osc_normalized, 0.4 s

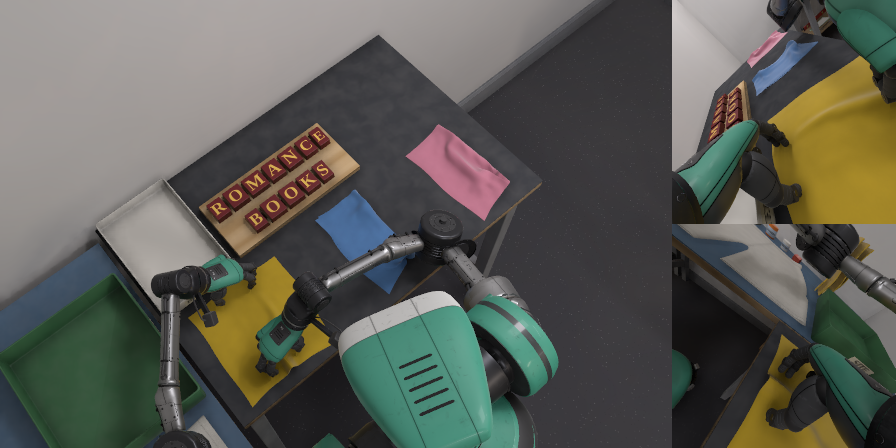R 409 128 15, -1 1 -100, 0 100 1, 54, tips 15 9 124, 24 78 126, 6 77 125, -10 40 66, -21 39 59. L 603 118 15, 0 0 -100, 1 100 0, 62, tips 15 -10 124, 24 -82 125, 6 -92 125, -10 -40 66, -21 -39 60. Base. Camera -12 260 1520, 36 -25 -90, -64 -77 -4

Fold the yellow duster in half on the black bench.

[-0.003, -0.002, 0.002, 0.000, 0.000, 0.000, 0.26, -0.001, 0.012, 0.000, 0.001, 0.000, -0.004, 0.000, 0.019, 0.001, 0.000, 0.000, 0.000, 0.000, 0.000, 0.000, 0.000, 0.000, 0.000, 0.000, 0.000, 0.000, 0.53, 0.005, -0.109, -0.020, -0.004, 0.076, -0.006, 0.000, 0.076, -0.008, 0.001, 0.001, -0.033, 0.004, 0.000, -0.016, 0.000, 0.000, 0.000]
